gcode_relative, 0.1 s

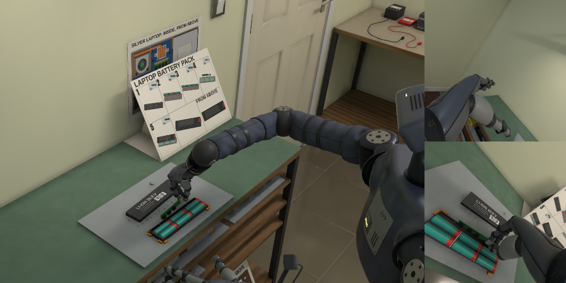R 593 -315 66, -17 -3 -98, 78 -61 -12, 2, tips 15 38 125, 24 55 126, 6 55 126, -10 43 56, -22 42 51. L 550 204 315, 59 -79 -17, -80 -55 -23, 96, tips 15 12 123, 21 -106 124, 4 -106 125, -13 -107 122, -28 -104 102. Camera 554 959 1113, -2 -83 -55, -100 -1 7

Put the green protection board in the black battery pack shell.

T1 G91 G1 X0.3 Y-0.3 Z-3.5 A0.0 B0.0 C0.0 S0.0
